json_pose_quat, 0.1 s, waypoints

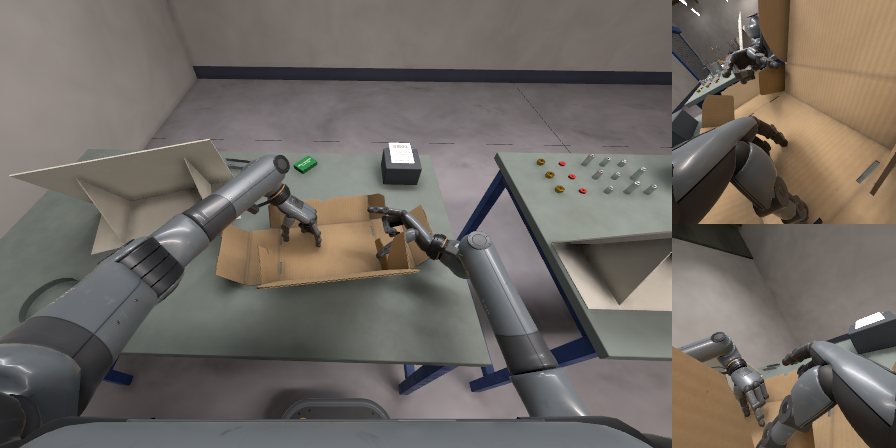R 530 -104 107, -1 96 -29, 96 9 25, 75, tips 17 -17 120, 29 105 124, 6 44 75, -13 40 66. L 570 97 17, -21 4 -98, 9 100 2, 53, tips 17 1 124, 28 -94 125, 6 -44 75, -13 -40 67. Base. Head 0 52. Camera 120 0 660, 62 0 -79, 0 -100 0
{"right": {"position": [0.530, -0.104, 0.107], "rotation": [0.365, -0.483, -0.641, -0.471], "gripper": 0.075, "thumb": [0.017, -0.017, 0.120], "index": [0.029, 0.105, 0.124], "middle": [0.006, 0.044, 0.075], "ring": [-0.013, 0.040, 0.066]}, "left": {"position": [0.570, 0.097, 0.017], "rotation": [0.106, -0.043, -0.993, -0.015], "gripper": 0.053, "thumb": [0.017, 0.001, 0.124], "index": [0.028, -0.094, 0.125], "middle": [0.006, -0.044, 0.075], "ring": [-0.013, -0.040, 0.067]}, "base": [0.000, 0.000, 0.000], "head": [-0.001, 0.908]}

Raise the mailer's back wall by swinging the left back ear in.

{"right": {"position": [0.533, -0.105, 0.100], "rotation": [0.362, -0.478, -0.646, -0.472], "gripper": 0.074, "thumb": [0.009, -0.018, 0.118]}, "left": {"position": [0.567, 0.100, 0.002], "rotation": [0.110, -0.042, -0.992, -0.035], "gripper": 0.039, "index": [0.027, -0.087, 0.126], "middle": [0.006, -0.044, 0.074]}, "head": [-0.004, 0.907]}
